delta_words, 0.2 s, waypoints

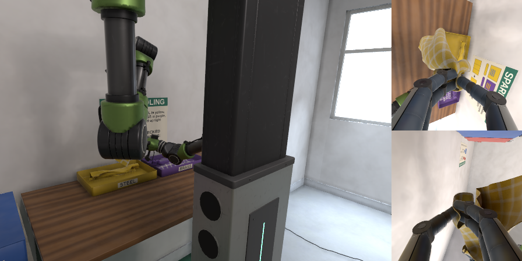R -293 260 992, -88 -26 -41, 38 15 -91, 0, tips 0 -5 145, 12 3 146, -12 3 147. L -285 75 923, -29 88 37, -61 -47 64, 0, tips 0 10 144, 12 -7 147, -12 -7 146. Base. Camera 1344, 1 21 98, 100 -4 0

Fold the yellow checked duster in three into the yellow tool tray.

R right 16 up 7 away 7 tipaway 7 cw 7 tipright 6t500526483i500480489m500477487 L left 5 down 6 near 4 tipright 1t500477487i500521489m500519490 B500500500
